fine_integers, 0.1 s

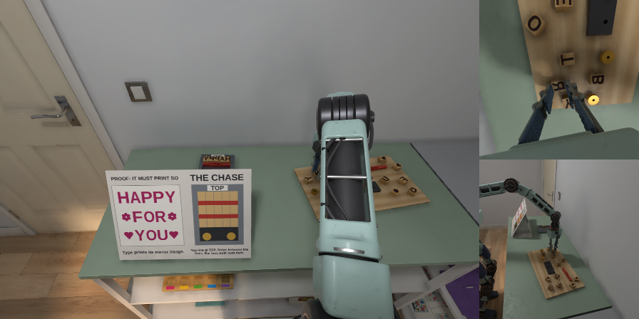R 643 -208 847, -1 0 -100, -95 -32 1, 29. Base. Camera 1 133 1567, 71 -2 -71, -3 -100 0
64327,-20790,84689,25530,-18223,-139,2894,0,0,0

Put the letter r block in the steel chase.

64326,-20789,85289,25534,-18220,-140,2306,-1,-22,-2
